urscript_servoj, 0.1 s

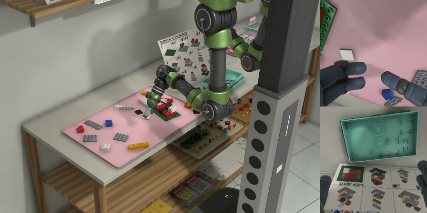R joints 16 6 115 -38 -102 -126, 464 -400 997, 0 0 -100, -9 100 0, 126, tips 0 -75 146, 12 74 147, -12 74 147. L joints -12 -14 112 -37 -100 -55, 424 228 861, 36 0 -93, -35 93 -14, 19, tips 0 19 130, 12 -18 130, -12 -18 130. Torso joints 701. Base. Camera -833 1528 2034, 57 -63 -53, -74 -68 1
servoj([0.2795, 0.1113, 2.0084, -0.6617, -1.7732, -2.1940]) # right
rq_move(0) # right
set_thumb([0.000, -0.075, 0.146]) # right
set_index([0.012, 0.074, 0.147]) # right
set_middle([-0.012, 0.074, 0.147]) # right
servoj([-0.2024, -0.2410, 1.9479, -0.6499, -1.7438, -0.9644]) # left
rq_move(216) # left
set_thumb([0.000, 0.019, 0.130]) # left
set_index([0.012, -0.018, 0.130]) # left
set_middle([-0.012, -0.018, 0.130]) # left
set_torso([0.701])
set_base([0.000, 0.000, 0.0000])

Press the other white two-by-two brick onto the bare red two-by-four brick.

servoj([-0.0533, -0.2193, 1.9409, -0.4884, -1.8487, -0.6526]) # left
rq_move(215) # left
set_thumb([0.000, 0.018, 0.129]) # left
set_index([0.012, -0.017, 0.130]) # left
set_base([0.000, 0.000, -0.0002])
